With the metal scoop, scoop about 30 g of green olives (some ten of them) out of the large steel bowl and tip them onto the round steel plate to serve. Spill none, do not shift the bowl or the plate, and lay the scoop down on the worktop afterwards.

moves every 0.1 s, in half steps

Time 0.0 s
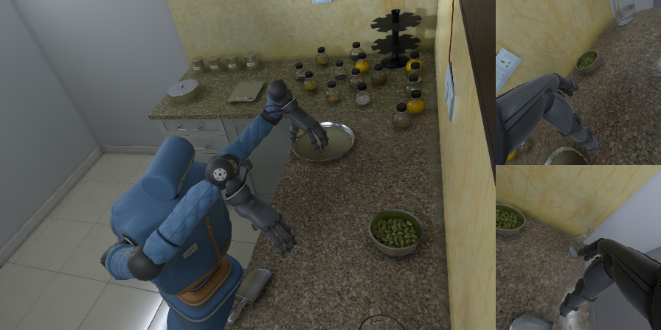C538 R473691409500600500576500435096t517487622i529606624m506607625r482607621e392680395 L508708523500600500424500565096t517513622i529394623m506393625r482393621e477714593

R496498501 L496496501
hold
Rr501490501
Rr504458495
Rr505437468
Rr503450449
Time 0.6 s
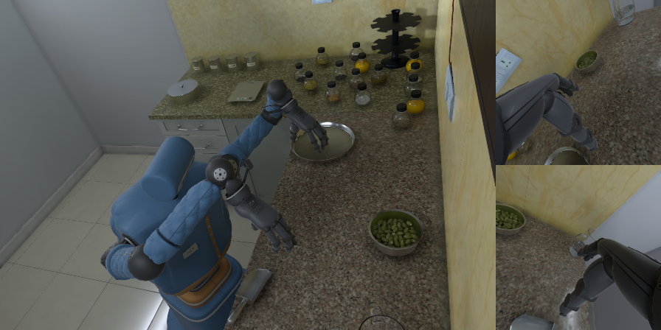C538 R473691409500600500576500435096t517487622i529606624m506607625r486562613e392680395 L508708523500600500424500565096t517513622i529394623m506393625r482393621e477714593

Rr501478455
hold
Rr500500492
hold
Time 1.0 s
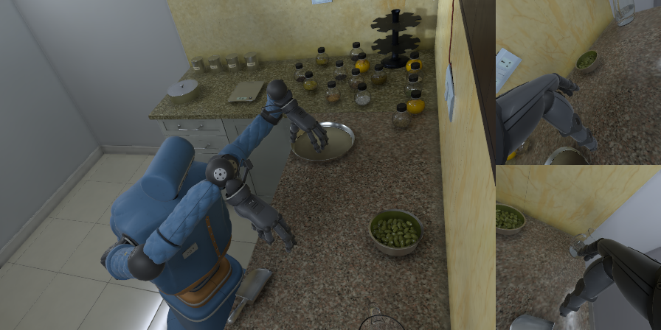C538 R473691409500600500576500435096t517487622i529606624m506607625r487540569e392680395 L508708523500600500424500565096t517513622i529394623m506393625r482393621e477714593

R496492499 L496492501
R494478501e495480507 L494480501e491476506
R493460504500500498500e489462515 L492464502500500498500e484456512
R491446504e488452521 L493450504e477436515
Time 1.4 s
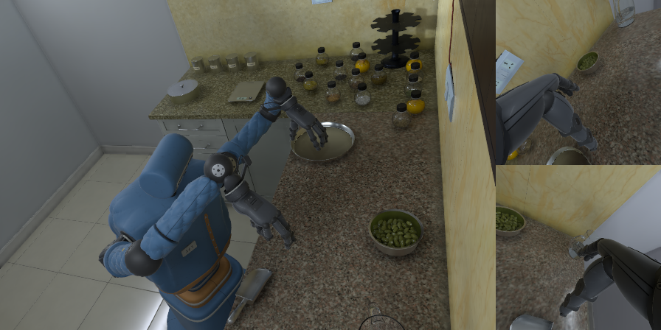C538 R473688410500600500576500435096t517487622i529606624m506607625r487540567e391675397 L508705523500600500424500565096t517513622i529394623m506393625r482393621e475709594

R494446501e493452526 L496444501e471424516
R498452498e495456524 L498450500e474428514
R498458498e497462517 L498458500e480440510
R498460500e497462517 L498458498e480440510
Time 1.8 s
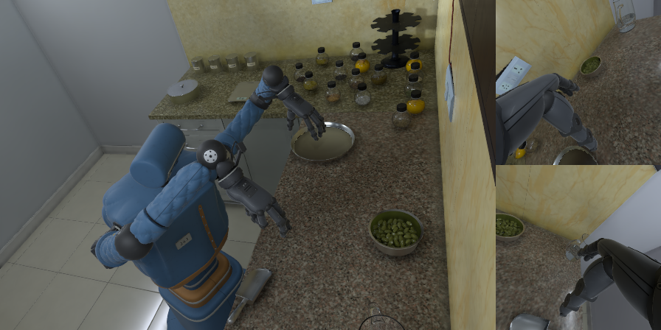C538 R473676410500600500576500435096t517487622i529606624m506607625r487540567e389665402 L507694523500600500424500565096t517513622i529394623m506393625r482393621e470694597

R498456500e496460519 L498456498e480436510
R496456499e496460519 L496456499e479434509
R497462497e497462517 L498460498e481440508
R499466496e499466516 L500462498e485442505
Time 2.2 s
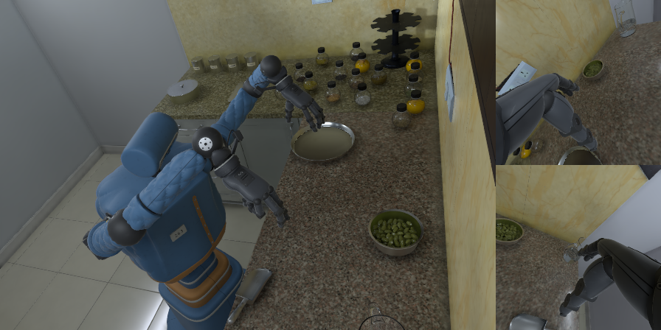C538 R473668410500600500576500435096t517487622i529606624m506607625r487540567e387655405 L507685523500600500424500565096t517513622i529394623m506393625r482393621e465680599

R500470498e501468512 L500468498e489448504
R500482498500500500500e499478506 L500482498500500500500e493462504
R498496498
hold
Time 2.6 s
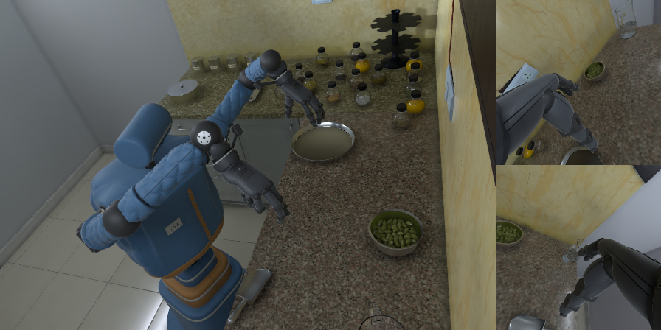C538 R473663410500600500576500435096t517487622i529606623m506607625r487540567e387650407 L508681523500600500424500565096t517513622i529394623m506393625r482393621e463672601

R498498498
hold
hold
R495504507496498499500t500502501i500499500m500499500
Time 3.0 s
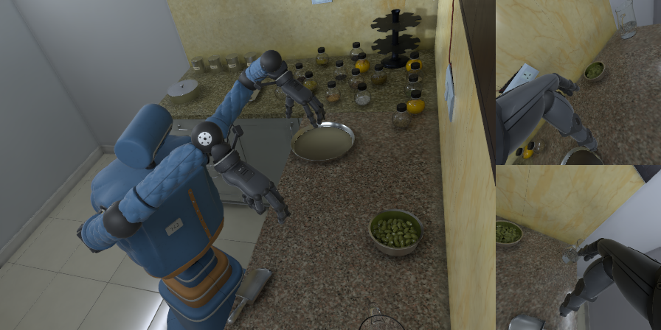C538 R474664409500600500576500435096t517487622i529606623m506607625r487540567e387651407 L508681523500600500424500565096t517513622i529394623m506393625r482393621e464672601

R499518513489494498500t500508502i500496501m500496500r500500498
R499546525481492498500t500503501i500499500m500498500r500500499
R497570535474494495500t500499500r500500501
R494586538472498494500r500500501
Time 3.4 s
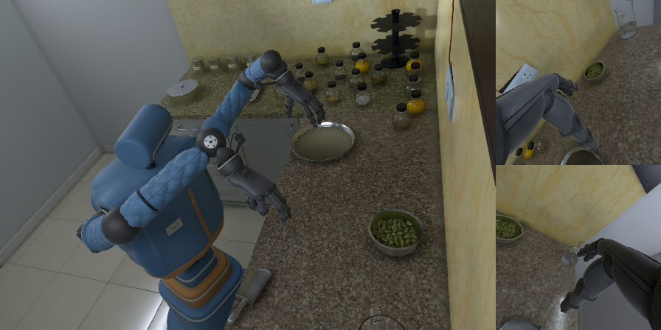C538 R474671413501599489578492438096t517491623i529604624m506604625r487540566e386653403 L508681523500600500424500565096t517513622i529394623m506393625r482393621e464672601

R487592534474502491500
R479598525478504494500
R473600518481506498500
R468598511484506501500
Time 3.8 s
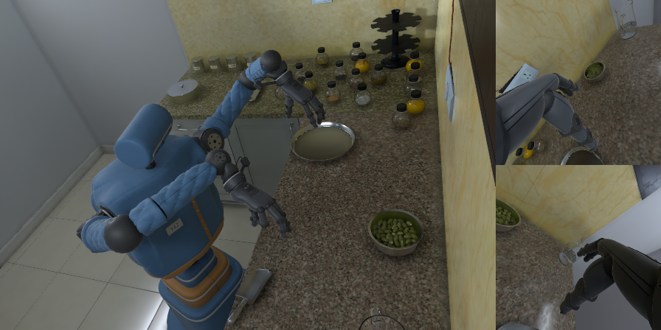C538 R471695419506595469576476440096t517489623i529604624m506605625r487540567e387657400 L508681523500600500424500565096t517513622i529394623m506393625r482393621e464672601

R462596506487506505500
R457592501490506508500
R454592495490504510500
R451588490491500514500
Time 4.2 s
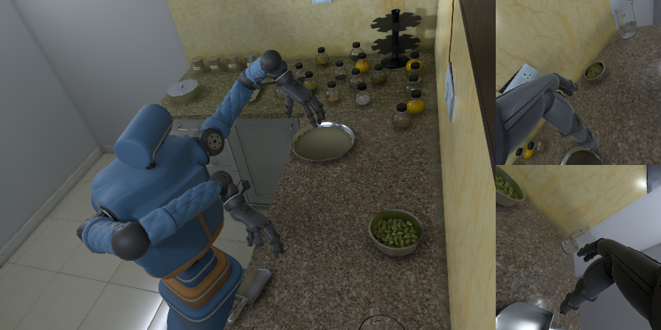C538 R462716419500592460575474439096t517489623i529604624m506605625r487540567e389663398 L508681523500600500424500565096t517513622i529394623m506393625r482393621e463672601

R446586487492498518500
R443582483492496520500
R443578482492494522500
R447568483494494520500
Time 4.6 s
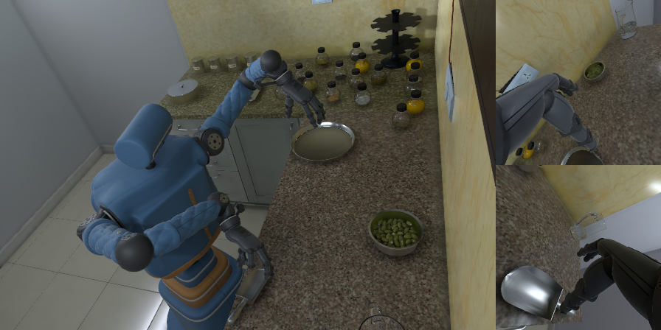C538 R450735415488588454580481443096t517489623i529604624m506605625r487540567e389669394 L508681523500600500424500565096t517513622i529394623m506393625r482393621e463672601

R456554485496494517500
R471538490496496511500
R485522495499498506500
R491510498
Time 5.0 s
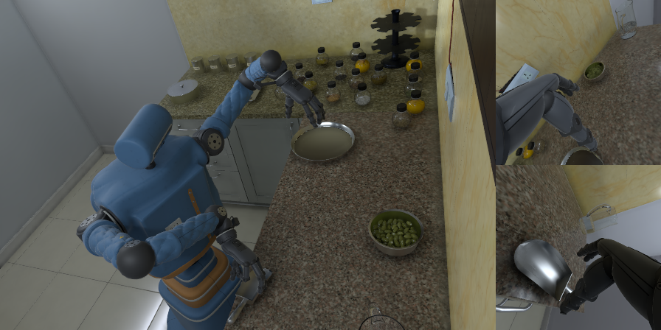C538 R444745413482585451583487446096t517489623i529604624m506605625r487540567e389673392 L508681523500600500424500565096t517513622i529394623m506393625r482393621e463672601

hold
hold
R498496500
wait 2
R496494501
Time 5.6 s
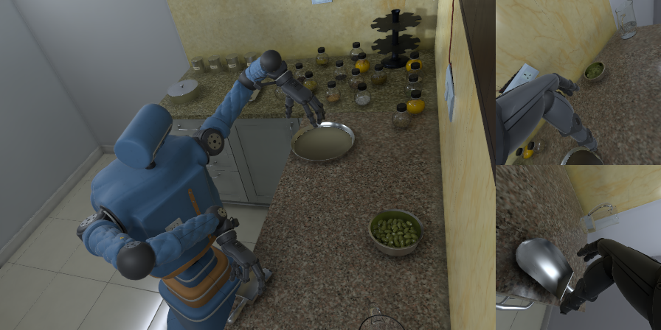C538 R443745413481585451583488446096t517489623i529604624m506605625r487540567e389673392 L508681523500600500424500565096t517513622i529394623m506393625r482393621e464672601

hold
hold
hold
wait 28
R498510498498498500500
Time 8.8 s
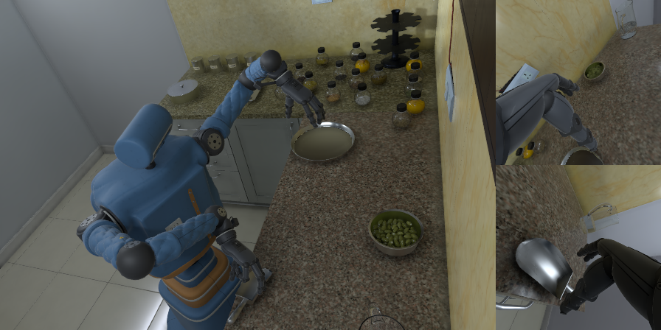C538 R443745413481585451584488446096t517489623i529604624m506605625r487540567e389673392 L508681523500600500424500565096t517513622i529394623m506393625r482393621e463672601

R500522498
R500532500
R498536500
R496532501
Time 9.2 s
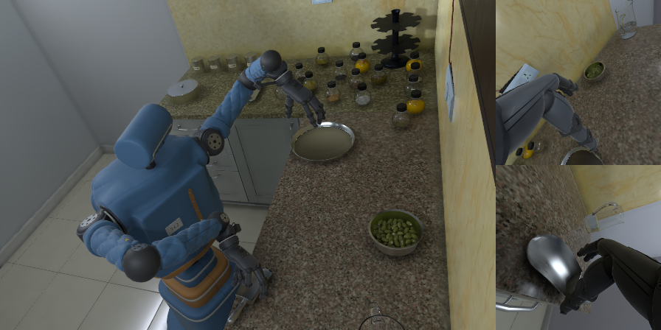C538 R444752413481585450584488447096t517489623i529604624m506605625r487540567e391677392 L508681523500600500424500565096t517513622i529394623m506393625r482393621e464672601

R496524499
R498516498
R498508500
hold
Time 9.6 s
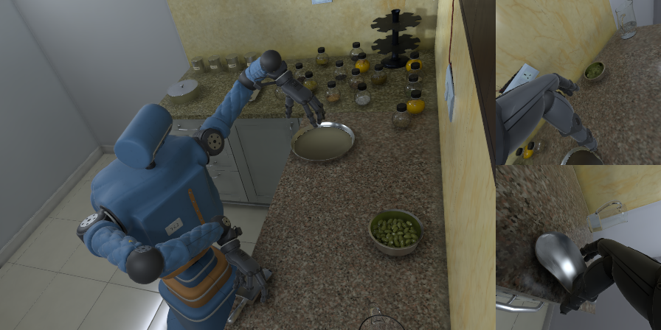C538 R444756413481585451584488447096t517489623i529604624m506605625r487540567e392680393 L508681523500600500424500565096t517513622i529394623m506393625r482393621e463672601

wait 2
Rt500509501i499491501m500495500
Rt500515501i499485501m500489500
Rt500514501i499486501m500488500
Rt500511500i499488500m500488500
